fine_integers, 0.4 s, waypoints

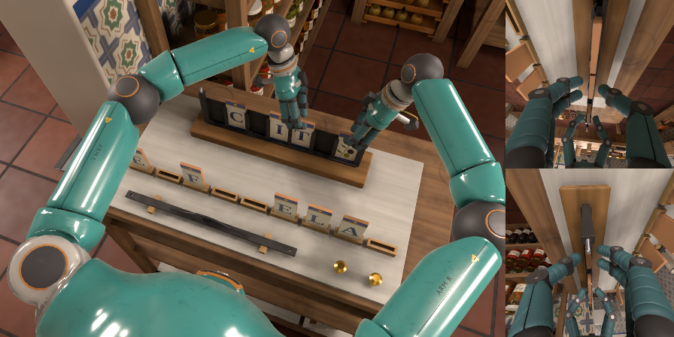R 610 -145 164, -5 35 -94, -100 -4 4, 22, tips 0 -21 145, 12 18 147, -12 18 146. L 609 -15 169, -7 -35 -93, 100 1 -8, 22, tips 0 21 145, 12 -18 147, -12 -18 147. Base. Camera 27 -136 941, 46 20 -86, 36 -93 -2
60982,-14488,16357,-20768,20123,4122,2158,0,-2068,14511,1151,1806,14659,-1151,1794,14631,60878,-1494,16906,20354,20771,-4528,2192,0,2104,14546,1152,-1772,14689,-1151,-1824,14675,0,0,0

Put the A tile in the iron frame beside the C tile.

59079,-17987,20254,-20772,20131,4128,2551,0,-2204,14505,1151,2028,14661,-1152,2017,14634,58400,-3792,20339,20349,20690,-4371,2588,0,2168,14545,1152,-2080,14687,-1151,-2132,14670,-113,-12,5
